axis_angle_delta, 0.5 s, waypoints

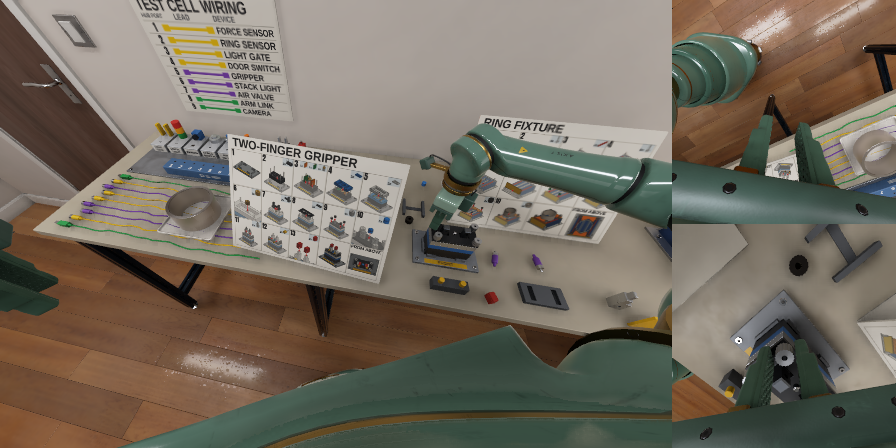R 406 -360 99, 0 0 -100, 60 -80 0, 23. L 304 295 296, 0 0 -100, 91 40 0, 25. Base. Camera 125 -18 553, 59 -15 -80, -25 -97 0

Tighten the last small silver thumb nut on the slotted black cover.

right position: 0.1 0.0 0.0; rotation: -0.02 -0.05 -1.00 7.1; gripper: 1.2
left position: 0.0 0.0 0.0; rotation: 0.21 0.48 0.85 1.0
base: 0.0 0.0 0.0
